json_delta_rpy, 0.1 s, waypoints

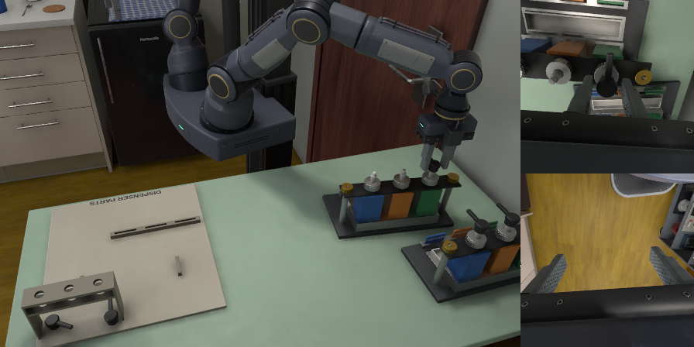R 250 -279 304, 0 0 -100, 0 100 0, 110. L -218 671 171, 0 1 -100, -94 33 0, 36. Base. Camera 510 1196 775, -37 -69 -62, -88 47 1

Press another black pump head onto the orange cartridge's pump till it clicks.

{"right": {"position": {"x": 0.0, "y": 0.3, "z": 0.4}}, "left": {"position": {"x": 3.7, "y": 0.0, "z": 20.9}, "rotation": {"roll": -0.7, "pitch": 0.3, "yaw": 0.3}}, "base": {"forward": 0.1, "left": -0.2, "turn_left": -0.1}}
